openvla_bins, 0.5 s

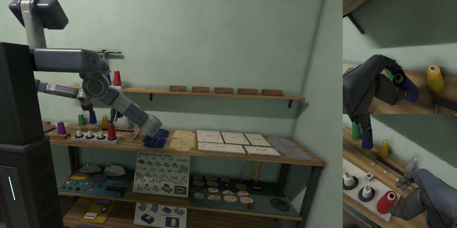R -387 47 1168, -29 92 27, -3 -29 96, 48, tips 15 14 125, 24 76 126, 6 77 125, -10 42 57, -22 41 52. L -620 -6 1371, 8 84 54, 54 42 -73, 32, tips 15 -21 124, 24 -68 125, 7 -68 125, -10 -42 56, -22 -41 51. Base. Camera 522, 3 -96 -27

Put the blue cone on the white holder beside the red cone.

164 117 124 135 192 142 138 128 128 128 128 128 128 128 128 128 127 128 133 128 129 132 177 121 54 124 188 144 45 128 128 128 128 128 128 128 128 128 128 128 128 128 128 128 128 128 128
